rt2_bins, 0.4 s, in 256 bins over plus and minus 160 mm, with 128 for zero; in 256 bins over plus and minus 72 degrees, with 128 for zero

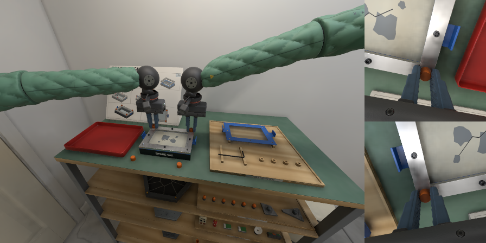R 622 -112 54, 0 0 -100, 29 96 0, 17. L 673 53 54, 0 0 -100, 29 96 0, 17. Base. Camera 152 -12 379, 85 -11 -52, -13 -99 0

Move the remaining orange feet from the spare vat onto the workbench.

0 128 128 129 128 128 128 255 128 128 135 128 128 128 255 128 128 128
